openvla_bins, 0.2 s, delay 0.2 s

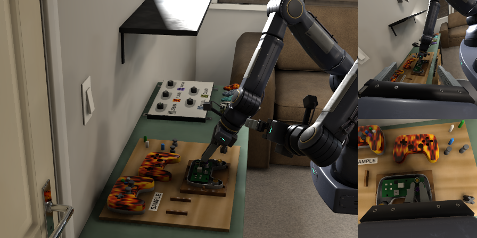R 84 117 1792, -52 75 41, 16 -39 91, 10. L 223 28 1387, -30 -12 95, 90 30 33, 110. Base. Camera 1700, 1 -92 -39

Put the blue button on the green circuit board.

128 128 128 128 128 128 59 128 128 128 128 128 128 255 128 128 128
